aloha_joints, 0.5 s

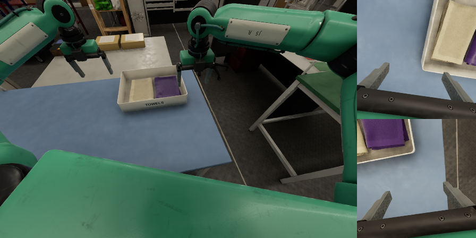R joints 105 16 -92 96 -77 89 -121, 544 27 224, 3 3 -100, 35 -94 -1, 108. L joints 87 72 -69 105 92 -107 53, 526 455 228, 2 1 -100, 36 -93 0, 110. Torso joints 564. Base. Head 10 55. Camera 126 15 544, 56 10 -82, 17 -98 0
[1.516, 1.259, -1.197, 1.824, 1.614, -1.867, 0.929, 1.00, 1.838, 0.278, -1.610, 1.671, -1.344, 1.547, -2.115, 0.98, 0.564, 0.000, 0.000, 0.000, 0.176, 0.959]

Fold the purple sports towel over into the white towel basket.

[1.504, 1.444, -1.165, 2.021, 1.701, -1.869, 0.958, 1.00, 1.857, 0.386, -1.614, 1.759, -1.304, 1.571, -2.134, 0.98, 0.564, 0.000, 0.000, 0.000, 0.175, 0.958]
